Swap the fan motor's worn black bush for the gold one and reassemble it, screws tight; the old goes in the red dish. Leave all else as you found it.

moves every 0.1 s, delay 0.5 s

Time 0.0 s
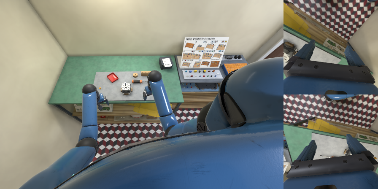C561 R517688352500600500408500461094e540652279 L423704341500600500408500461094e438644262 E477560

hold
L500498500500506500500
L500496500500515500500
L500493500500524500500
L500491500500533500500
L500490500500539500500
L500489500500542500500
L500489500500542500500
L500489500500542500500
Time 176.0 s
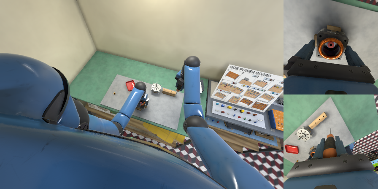C561 R565671361500600500571500430030e558629283 L498718355500600500406500533094e463651283 E525560

hold
hold
hold
L500491500
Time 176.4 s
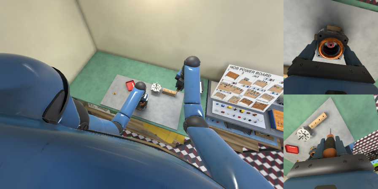C561 R565671361500600500571500430030e558629283 L498718355500600500406500533080e463651283 E525560

L501482499
L505480499
L510485496
L519489493
L527494491
L536497488
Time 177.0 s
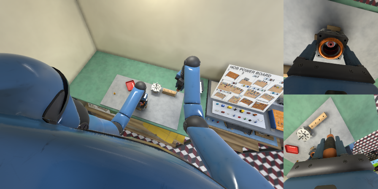C561 R565671361500600500571500430030e558629283 L497717355500600500406500533079e463651283 E525560

L542498486
L542497486
L538497487
L529499489
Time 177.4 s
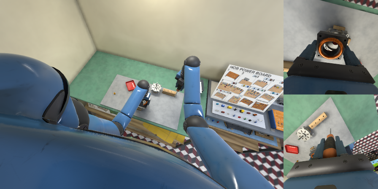C561 R565671361500600500571500430030e558629283 L504711353500600500406500533079e464651283 E525560

L520502492
L511509496
L505514499
L501513499
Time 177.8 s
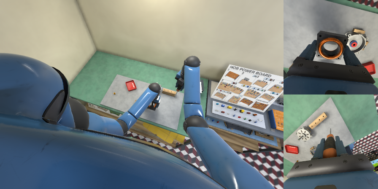C561 R565671361500600500571500430030e558629283 L521711347500600500406500533079e469650285 E525560

L500509499
L499507499
L499506499
hold
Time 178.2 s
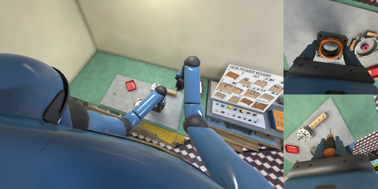C561 R565671361500600500571500430030e558629283 L529714345500600500406500533079e474649287 E525560

L500501500500500500514
hold
hold
hold
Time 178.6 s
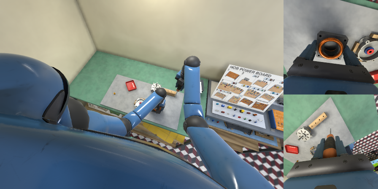C561 R565671361500600500571500430030e558629283 L529720344500600500406500533079e474649287 E525560

hold
hold
hold
L499490499
